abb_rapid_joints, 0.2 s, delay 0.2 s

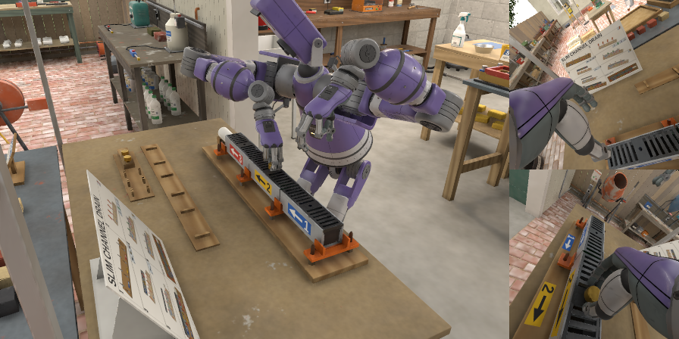R joints 137 22 -99 126 71 -55 57, 378 96 136, 0 0 -100, 55 84 0, 31, tips 14 24 124, 24 69 125, 6 69 125, -10 40 65. L joints 147 73 -81 106 93 -88 24, 479 322 317, 0 0 -100, -99 17 0, 71, tips 15 -4 125, 24 -90 125, 6 -90 126, -10 -40 66. Torso joints 394. Base. Camera 1237 850 728, -63 -62 -47, -70 72 0
T_ROB_R: MoveAbsJ [136.8,21.8,-99.3,125.7,70.8,-54.9,57.4], vmax, fine, tool0;
T_ROB_R: g_MoveTo 30.7;
T_ROB_R: Set_thumb [14.4,23.6,124.5];
T_ROB_R: Set_index [23.8,69.3,125.3];
T_ROB_R: Set_middle [6.1,69.5,125.3];
T_ROB_R: Set_ring [-10.1,40.0,64.8];
T_ROB_L: MoveAbsJ [146.9,73.5,-81.0,105.9,92.8,-88.2,24.4], vmax, fine, tool0;
T_ROB_L: g_MoveTo 71.4;
T_ROB_L: Set_thumb [15.3,-3.6,124.7];
T_ROB_L: Set_index [24.2,-90.0,125.4];
T_ROB_L: Set_middle [6.4,-90.0,125.5];
T_ROB_L: Set_ring [-9.8,-40.2,66.0];
Set_torso [394.0];
Set_base [0.0,0.0,0.0];

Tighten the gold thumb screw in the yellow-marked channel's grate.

T_ROB_R: MoveAbsJ [132.7,23.9,-98.2,113.5,104.9,-45.7,-7.4], vmax, fine, tool0;
T_ROB_R: g_MoveTo 31.1;
T_ROB_R: Set_thumb [14.6,23.7,124.5];
T_ROB_R: Set_index [23.7,69.0,125.3];
T_ROB_R: Set_middle [6.1,69.6,125.3];
T_ROB_R: Set_ring [-10.0,40.0,66.0];
T_ROB_L: g_MoveTo 71.7;
T_ROB_L: Set_thumb [15.4,-3.0,124.7];
T_ROB_L: Set_index [24.2,-90.2,125.3];
T_ROB_L: Set_middle [6.4,-90.1,125.5];
T_ROB_L: Set_ring [-9.9,-40.2,66.1];
Set_base [-0.2,-0.1,0.0];
